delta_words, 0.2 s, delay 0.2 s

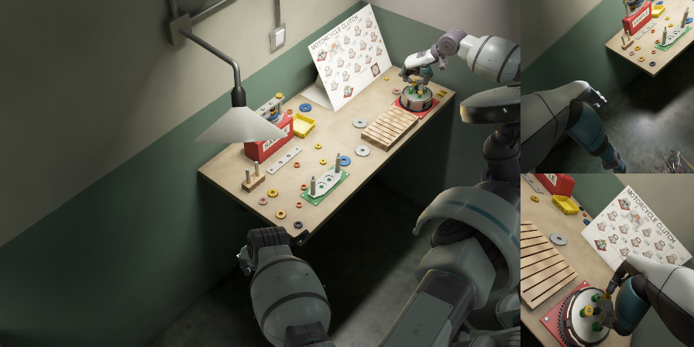R 544 1324 1701, 8 99 10, -88 2 48, 5, tips 24 39 133, 27 73 135, 9 55 80. L -58 1193 724, 15 97 -20, 58 -25 -78, 119, tips 22 14 152, 30 -130 154, 6 -130 154. Base. Camera 1428, -5 73 68, 100 6 0

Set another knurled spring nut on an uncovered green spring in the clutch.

R right 21 down 5 away 22 tipaway 1 cw 1 close 5t500504498i501496498m500500500 L right 0 tipaway 0 B500500500
